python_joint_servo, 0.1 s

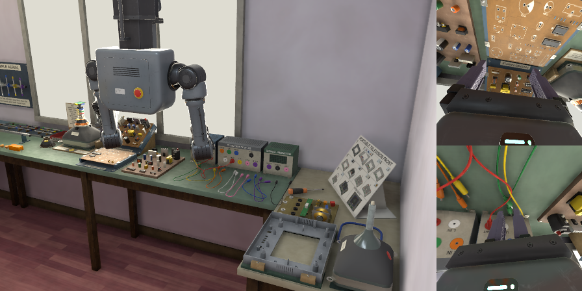R joints 0 8 -25 98 -17 -71 22, 456 -80 76, 36 14 -92, -37 93 0, 21. L joints -5 -10 33 124 53 -100 -87, 336 439 184, 39 -1 -92, 2 100 0, 94. Torso joints 529. Base. Camera -1499 -1006 887, 87 36 -33, 38 -92 0
right.servo_j([-0.006, 0.147, -0.437, 1.717, -0.298, -1.238, 0.387])
right.gripper.move(0.021)
left.servo_j([-0.083, -0.175, 0.584, 2.166, 0.918, -1.741, -1.523])
left.gripper.move(0.094)
torso.move(0.529)
base.move(0.000, 0.000, 0.000)

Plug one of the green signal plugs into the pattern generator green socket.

right.servo_j([0.058, 0.115, -0.430, 1.631, -0.308, -1.222, 0.371])
